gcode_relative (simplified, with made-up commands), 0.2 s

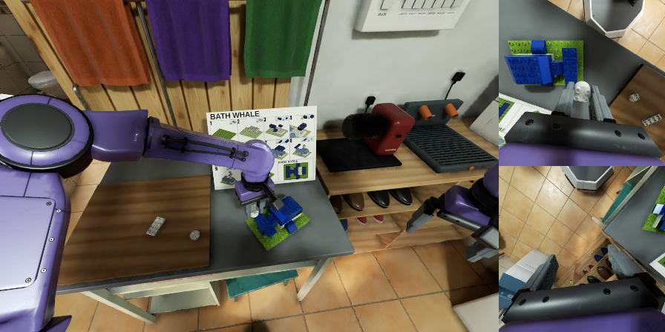R 350 -376 237, 0 0 -100, 50 86 0, 94. L 466 18 123, -1 0 -100, -46 89 1, 30. Base. Camera 132 6 634, 71 5 -70, 7 -100 0

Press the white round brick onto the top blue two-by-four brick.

T2 G91 G1 X20.3 Y-39.3 Z4.4 A-0.1 B0.0 C4.0 S0.0
